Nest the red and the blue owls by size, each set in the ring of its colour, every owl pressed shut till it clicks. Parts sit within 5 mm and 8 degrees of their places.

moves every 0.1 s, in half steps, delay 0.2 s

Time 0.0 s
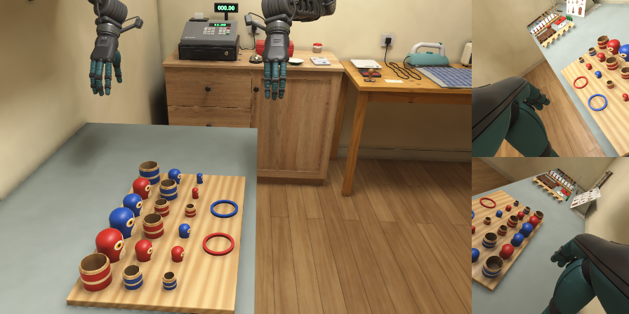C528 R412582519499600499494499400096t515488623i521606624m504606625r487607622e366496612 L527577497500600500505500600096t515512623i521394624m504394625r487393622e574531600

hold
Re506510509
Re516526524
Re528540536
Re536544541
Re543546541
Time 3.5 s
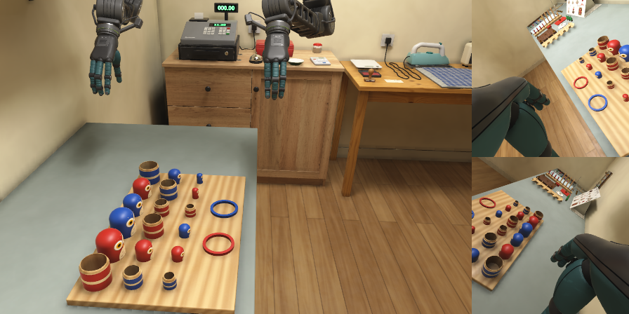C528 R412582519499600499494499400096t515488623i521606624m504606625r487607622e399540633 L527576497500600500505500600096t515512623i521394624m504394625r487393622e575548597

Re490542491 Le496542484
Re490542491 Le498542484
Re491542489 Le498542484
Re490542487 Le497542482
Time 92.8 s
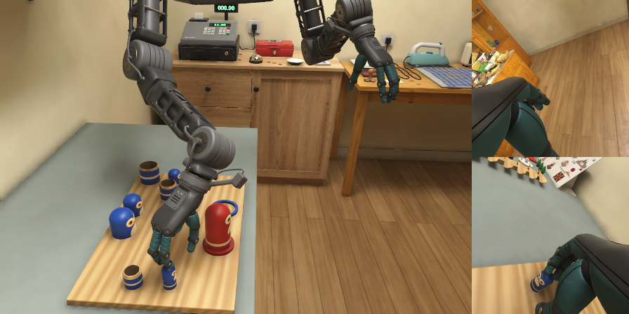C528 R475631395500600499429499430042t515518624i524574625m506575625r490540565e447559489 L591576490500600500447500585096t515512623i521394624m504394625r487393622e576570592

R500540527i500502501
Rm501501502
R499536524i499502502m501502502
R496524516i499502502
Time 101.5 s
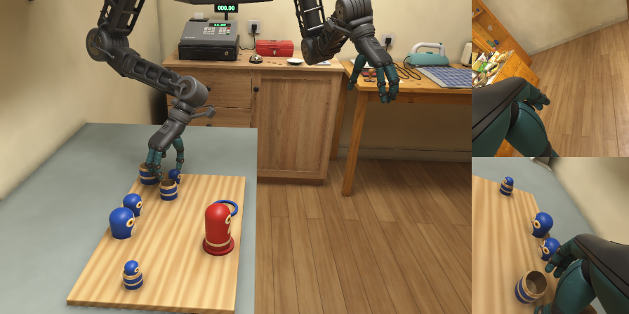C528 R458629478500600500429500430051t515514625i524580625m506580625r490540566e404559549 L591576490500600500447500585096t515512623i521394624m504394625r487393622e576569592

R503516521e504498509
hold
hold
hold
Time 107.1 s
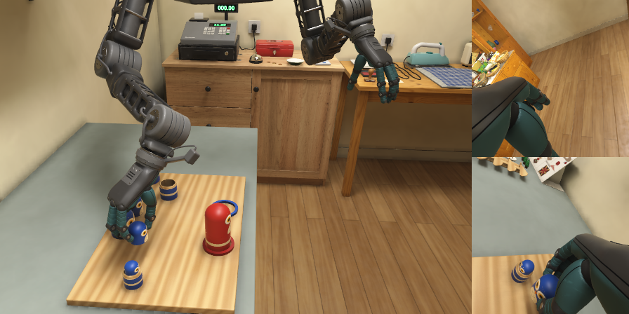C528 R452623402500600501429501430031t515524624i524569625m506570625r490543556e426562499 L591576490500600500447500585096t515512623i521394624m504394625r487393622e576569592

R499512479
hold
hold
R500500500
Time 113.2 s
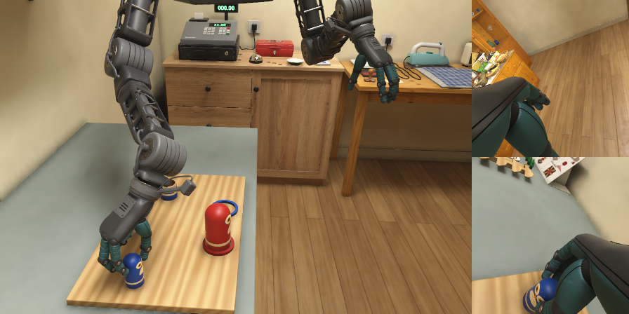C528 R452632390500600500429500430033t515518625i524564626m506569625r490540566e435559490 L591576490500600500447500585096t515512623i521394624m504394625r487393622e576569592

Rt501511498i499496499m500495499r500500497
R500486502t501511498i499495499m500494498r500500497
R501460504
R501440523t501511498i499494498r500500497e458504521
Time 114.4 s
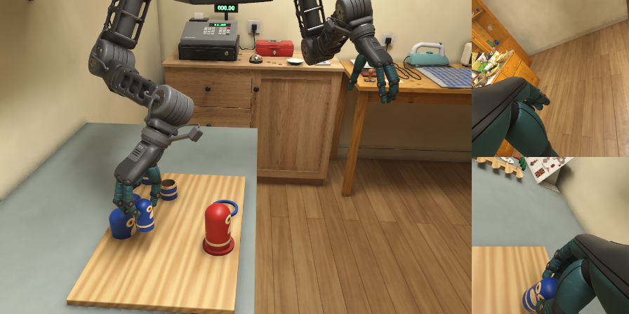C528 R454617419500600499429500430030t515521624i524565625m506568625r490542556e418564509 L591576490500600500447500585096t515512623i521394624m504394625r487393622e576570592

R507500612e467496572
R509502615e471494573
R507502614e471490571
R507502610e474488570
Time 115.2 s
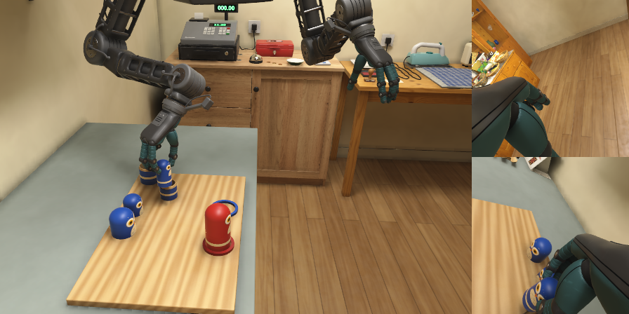C528 R457617464500600500429500430030t515521624i524565625m506568625r490543556e405561539 L591576490500600500447500585096t515512623i521394624m504394625r487393622e576570592

hold
hold
hold
R500500500
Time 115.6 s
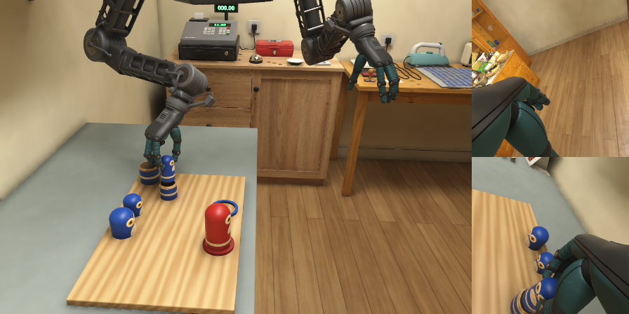C528 R457619471500600500429500430030t515521624i524565625m506568625r490543556e403560545 L591576490500600500447500585096t515512623i521394624m504394625r487393622e576570592

Rt500515497
hold
hold
R501502496505500507500
R501506494508500510500
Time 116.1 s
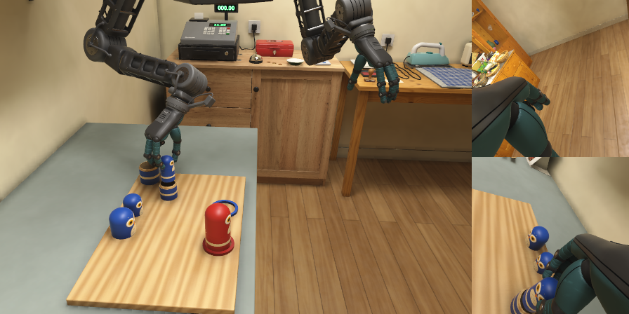C528 R457619471500600500429500430030t515521624i524565625m506568625r490543556e403560545 L591576490500600500447500585096t515512623i521394624m504394625r487393622e576570592

R501512494506500508500
R500520498
R500528502
R502534500
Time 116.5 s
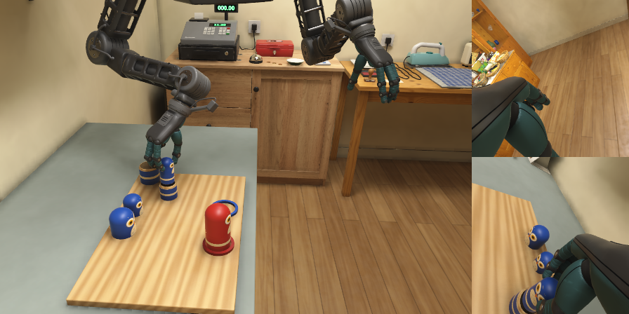C528 R457621470496600504429499430030t515521624i524565625m506568625r490543556e405561542 L591576490500600500447500585096t515512623i521394624m504394625r487393622e576570592

R500538500
R500538500
R500532500
R500524500e503502495
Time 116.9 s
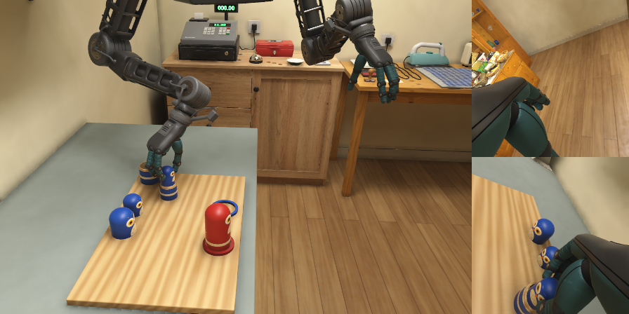C528 R457628470496600504429500430030t515521624i524565625m506568625r490543556e407562543 L591576490500600500447500585096t515512623i521394624m504394625r487393622e576570592

R498514500e499500494
hold
hold
R500500500t500511498i500496499m500494498
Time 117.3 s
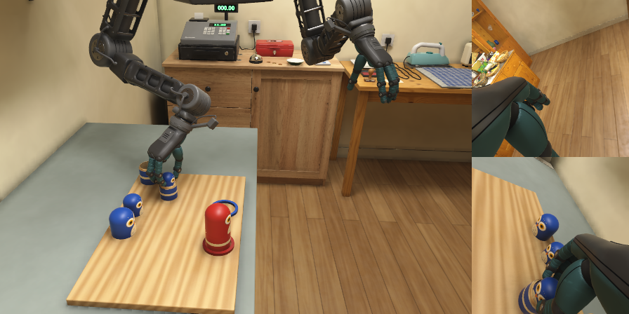C528 R457632470496600504429499430030t515521624i524565625m506568625r490543556e408563542 L591576490500600500447500585096t515512623i521394624m504394625r487393622e576570592

R500498500t500504500i500498500m500498500
R500496500t500499500i500501500m500501500
R500490500t500497500i500503500m500503500
R497470497495500495500t500495500i500505500m500505500
R491450494492500492500t500485500i500518500m500516500r500498504
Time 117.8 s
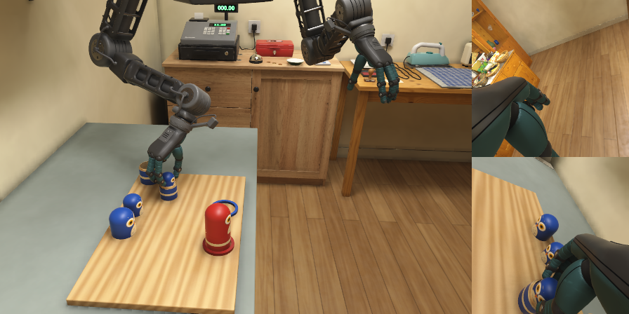C528 R457631470496600504429500430033t514520625i524566626m506569626r490543556e408563542 L591576490500600500447500585096t515512623i521394624m504394625r487393622e576570592

R473442482494500492500t501489500m500514500r500497506
R459450466t501495500r500498507e465478490
R441472445m501502500r500500506e466478478
R430498437r500500504e469480474
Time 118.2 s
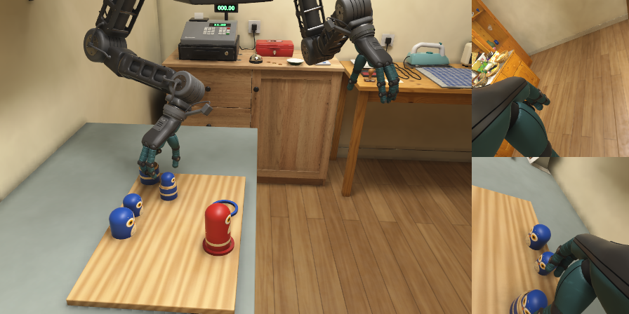C528 R454622467500600500429500430061t515507625i524583626m506584626r490540560e403560544 L591576490500600500447500585096t515512623i521394624m504394625r487393622e576570592

R430526439e479486477
R438540447r500500501e486492478
R461544466e497498485
R479538483
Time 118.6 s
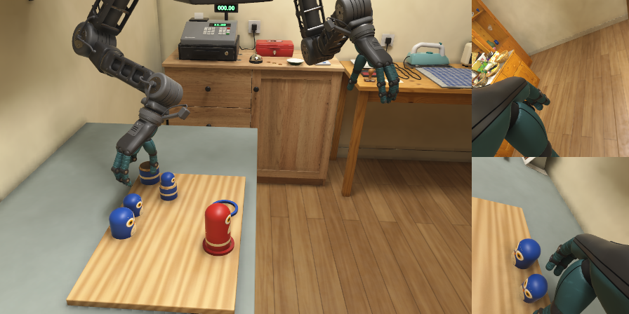C528 R441623456500600500429500430061t515508625i524585625m507585626r490540565e397556539 L590577490500600500447500585096t515512623i521394624m504394625r487393622e576570592

R495524497
hold
hold
R500500500
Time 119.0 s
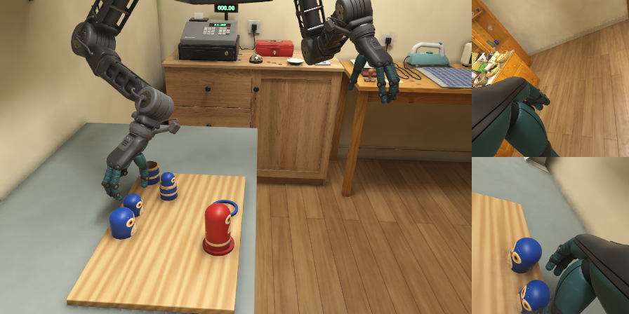C528 R437629452500600500429500429061t515508625i524585625m507585626r490540566e397556537 L591576490500600500447500585096t515512623i521394624m504394625r487393622e576569592

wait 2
R502524498
R502546498
R504554501
R502542500
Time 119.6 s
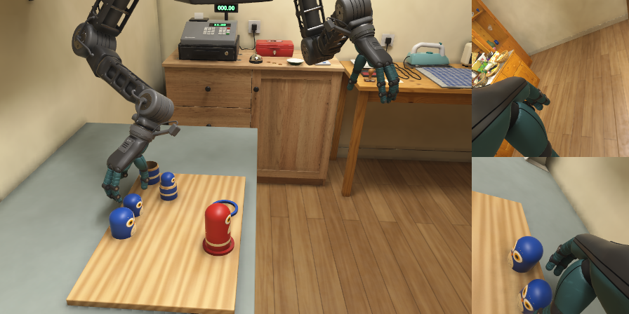C528 R437630452500600500429500429061t515508625i524585625m507585626r490540566e398557537 L590576490500600500447500585096t515512623i521394624m504394625r487393622e576569592

R500524500
hold
hold
hold
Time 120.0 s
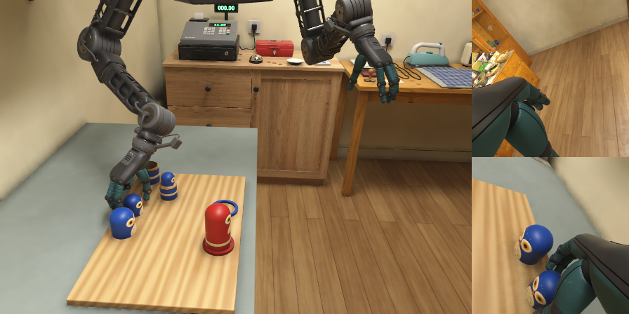C528 R437639452500600500429500429061t515508625i524585625m507585626r490540566e401559537 L591576490500600500447500585096t515512623i521394624m504394625r487393622e576569592

Rt500504500i500495500m500495500
hold
Rt500504500i500495500m500495500
Rt500504500i500495500m500494500
Ri500495500m500494500
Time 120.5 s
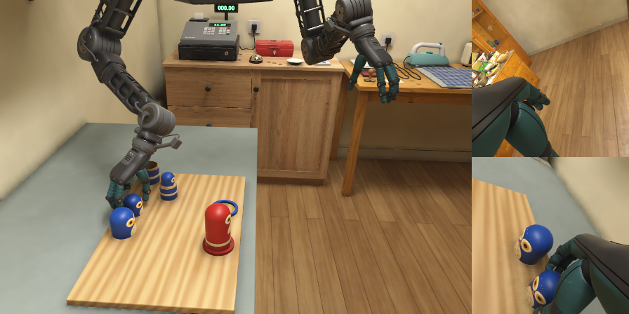C528 R437639452500600500429500429055t515511625i524581625m507581626r490540566e401559537 L591576490500600500447500585096t515512623i521394624m504394625r487393622e576569592

Rt500504500i500495500m500494500
Rt500504500i500495500m500494500
Rt499500500i500495500m500499500
Rt500502499i500499500m500498499
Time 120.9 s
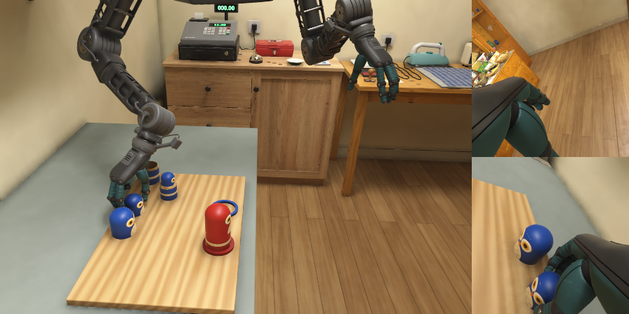C528 R437639452500600500429500429044t515515625i524574626m507574626r490540566e401559537 L591576490500600500447500585096t515512623i521394624m504394625r487393622e576569592

Rt500509498i499498499m500496498r500500499
Rt501515498i499495499m500494498r500500497
Rt501516498i499493499m500493498
R500486500i499492499m499492498r500500497
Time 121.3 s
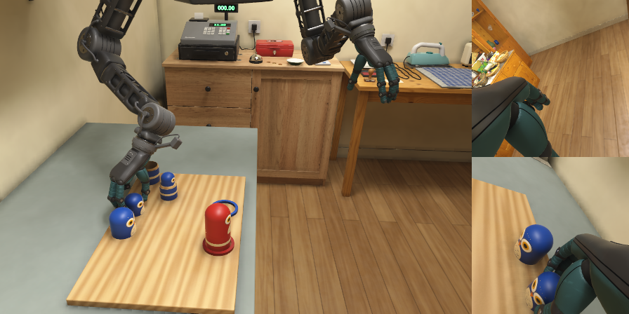C528 R437639452500600500429500429043t515515624i524573625m507573625r490540565e401559537 L591576490500600500447500585096t515512623i521394624m504394625r487393622e576569592

R502458500r500500497e484490498
R512432509e479486503
R526414522m500492498r500501497e483486511
R544416541e496494519
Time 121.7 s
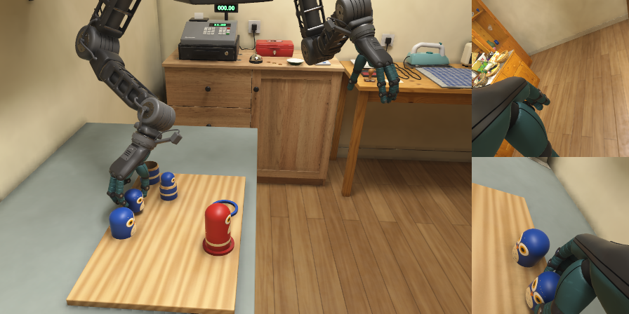C528 R438634452500600500429500429041t515516624i524573626m506572625r490540561e400558537 L591577490500600500447500585096t515512623i521394624m504394625r487393622e576570592

R559428555e507502522
R570450563r500501497e518512521
R571466566e524516520
R558488552e525516516
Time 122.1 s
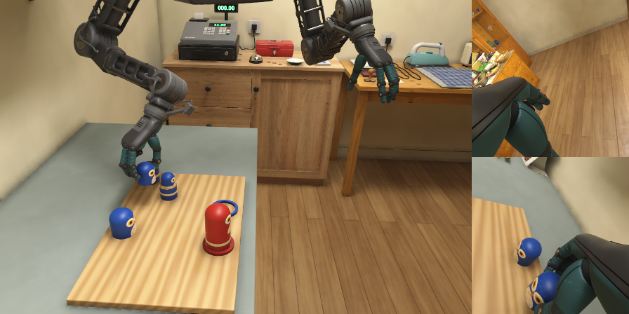C528 R447618461500600500429500429041t515516624i524573626m506572625r490541558e398557540 L591576490500600500447500585096t515512623i521394624m504394625r487393622e576569592

R538512533e520512511
R517522516e513506505
R505516505e506502501
hold
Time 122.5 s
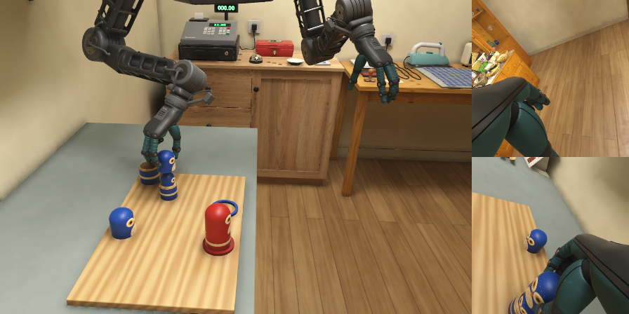C528 R457617470500600500429500430041t515516624i524573626m506572625r490542556e402559544 L591576490500600500447500585096t515512623i521394624m504394625r487393622e576570592

hold
R500500500
hold
R498504500
R494512499
R494524499t500515498r500501500
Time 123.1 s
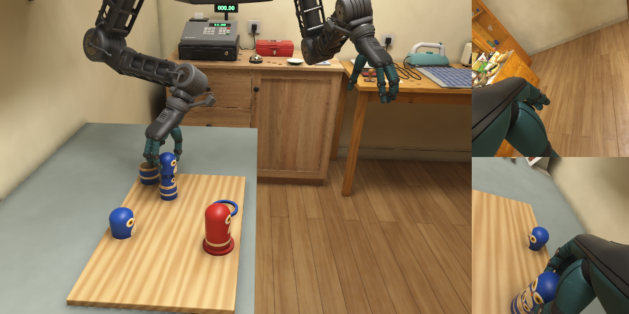C528 R457619470500600500429500430041t515516624i524573626m506572625r490542556e403560544 L591576490500600500447500585096t515512623i521394624m504394625r487393622e576569592

R498532500
R502536500
R502536500
R500532500
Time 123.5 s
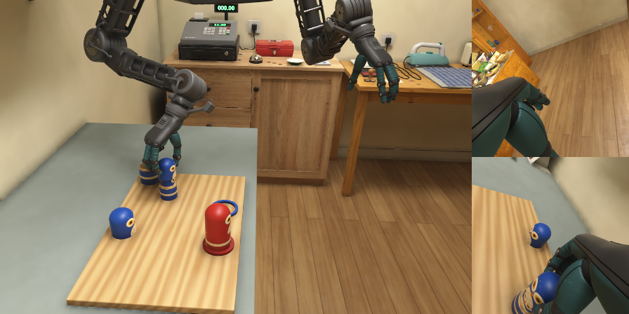C528 R457624470500600500429500429041t515516624i523572626m506572625r490543556e403560544 L591576490500600500447500585096t515512623i521394624m504394625r487393622e576569592

R500524500
R500512500
hold
R500502500
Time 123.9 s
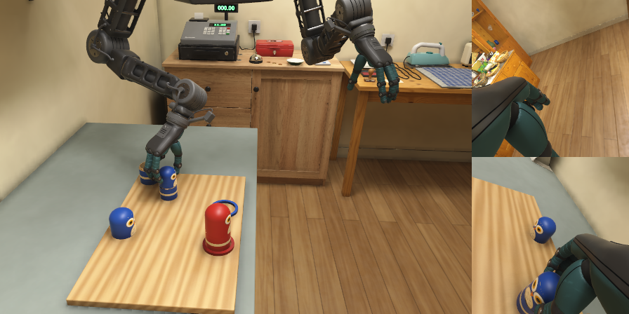C528 R457629470500600500429500430041t515516624i523572626m506572625r490543556e405561545 L591576490500600500447500585096t515512623i521394624m504394625r487393622e576569592

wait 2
R500500500t500508499i500496499m500496499
R500498500t501500500i500501500m500499500
R500496500t500498500i500502500m500502500
R500492502t500496500i500504500m500504500e495498495
R505476505t500491500i500512500m500513500r500499502e495498497
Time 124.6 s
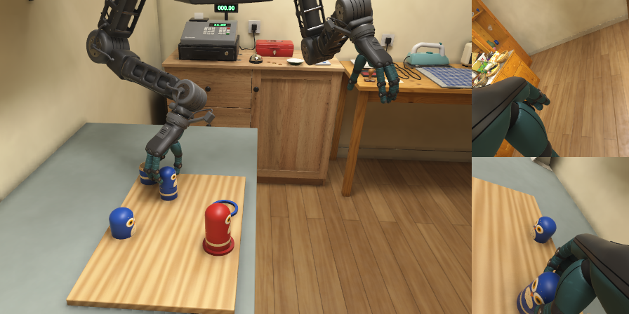C528 R457629470500600500429500430044t515514624i524573625m506573626r490543556e405561545 L591576490500600500447500585096t515512623i521394624m504394625r487393622e576569592

R510458510t500493500m500511500r500498506e496498501
R522452519t500498500i500507500r500497507e503500507
R530458529i500501500r500499506e508502510
R530476529r500500504
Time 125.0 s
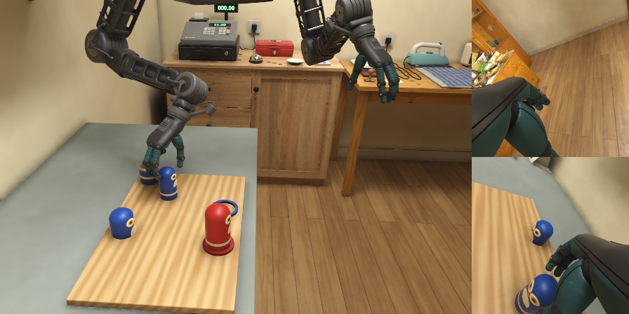C528 R458624472500600500429500430063t515507624i524585626m506584626r490541560e404560545 L591576490500600500447500585096t515512623i521394624m504394625r487393622e576570592

R525492524
R515510516
R508520512
R502524511
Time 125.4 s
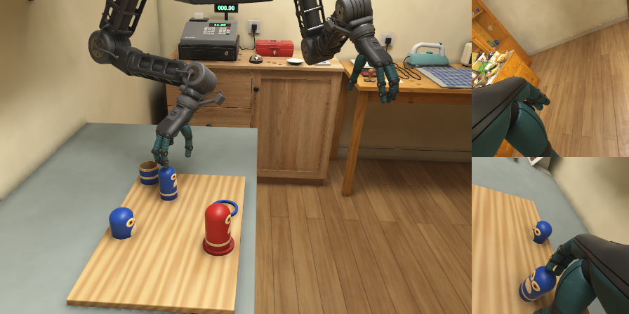C528 R464619477500600500429500430062t515508624i524585626m506585626r490541565e406561546 L591576490500600500447500585096t515512623i521394624m504394625r487393622e576569592

R501524513
R503528515m501500501r500500501
R502530517
hold
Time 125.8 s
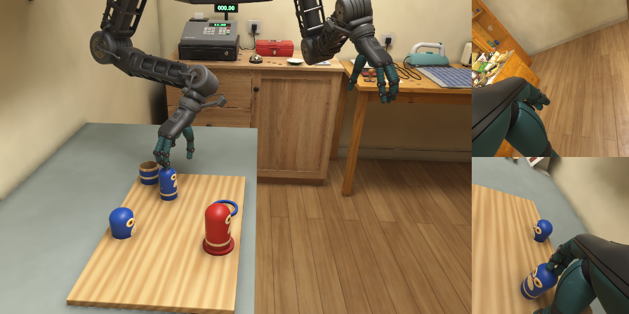C528 R464621478499600498429498430062t515508624i524585625m506586624r490541565e407561548 L590576490500600500447500585096t515512623i521394624m504394625r487393622e576569592

Rm500498502
R500518508i499498500
R500508502m500498503
R498496498i499497500m500498503
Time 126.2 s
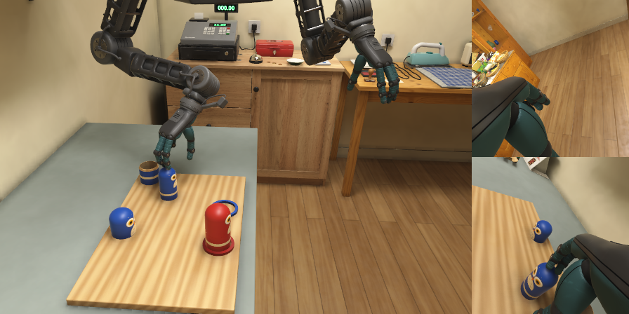C528 R464622478498600496429496430063t515508624i524586625m506587624r490541566e407562548 L590577490500600500447500585096t515512623i521394624m504394625r487393622e576569592

R495486493m500498503
R482486479i500500501e485494486
R469494466i500501500m500500499e479490483
R465518465e485492484
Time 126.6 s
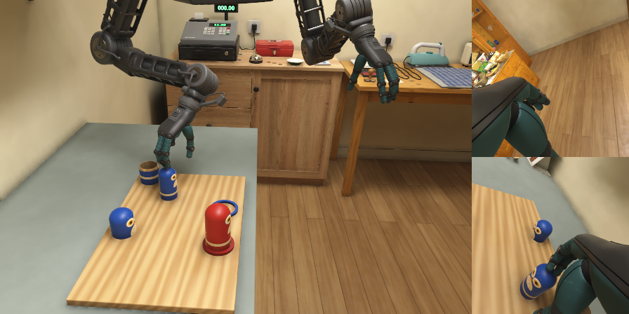C528 R464620478499600499429499430061t515508624i523584625m506585627r490541566e407562547 L591577490500600500447500585096t515512623i521394624m504394625r487393622e576570592

R473542475e494496490
R485552486m500501499e501502494
R493546494e507504495
R498528498
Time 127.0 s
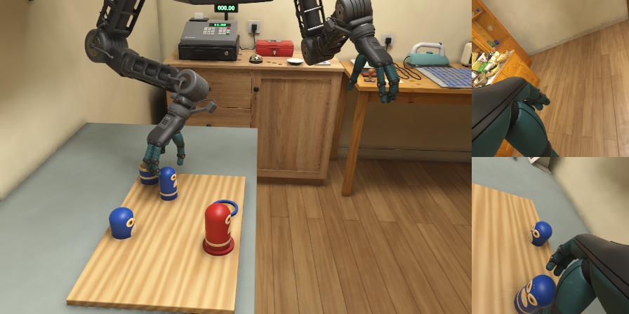C528 R458625471500600500429500430061t515508624i523585625m506585626r490541566e404560545 L591576490500600500447500585096t515512623i521394624m504394625r487393622e576570592

hold
hold
R500500500
hold
hold
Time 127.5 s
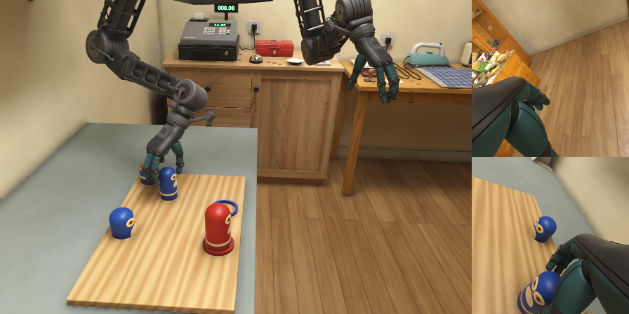C528 R457629471500600500429500429062t515508624i523585625m506585625r490541566e405561544 L591576490500600500447500585096t515512623i521394624m504394625r487393622e576570592

Rt500505500i500495500m500495500
hold
Ri500495500m500495500
Rt500504500i500495500m500495500
Rt500504500i500495500m500495500
Rt500504500i500495500m500495500
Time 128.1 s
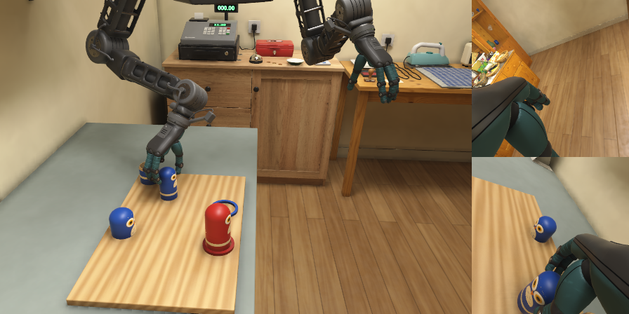C528 R457629471500600500429500429051t515513625i523579625m506580625r490541566e405561544 L591576490500600500447500585096t515512623i521394624m504394625r487393622e576570592

Rt500504500i500495500m500495500
Rt500499500i500501500m500495500
Rt500504500i500499500m500499500
Rt500510498i500496499m500498499r500500497
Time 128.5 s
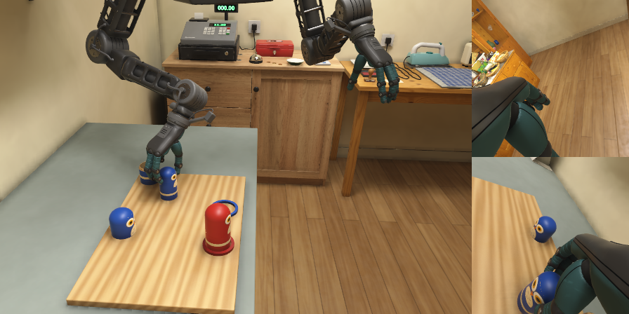C528 R457629471500600500429500430044t515516625i524574626m506574625r490541566e405561544 L591576490500600500447500585096t515512623i521394624m504394625r487393622e576570592

Rt501516497i499493499m500495498
Rm500494498r500500497
R500496500t501514498i499491499m500492498r500500497
R498474502
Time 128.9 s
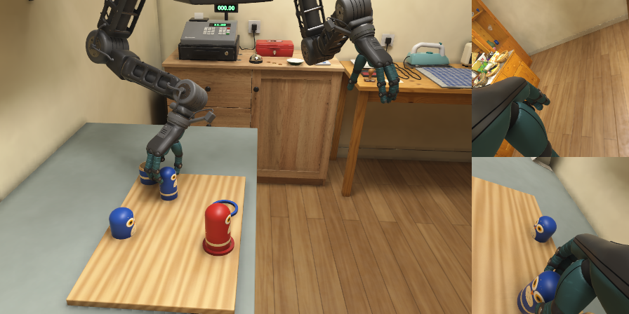C528 R457629471500600500429500429042t515518624i524575625m506575625r490541564e405561544 L591576490500600500447500585096t515512623i521394624m504394625r487393622e576570592

R495450505r500500497
R484430517
R470426534i499493498r500501497e457466525
R453438555e442448538
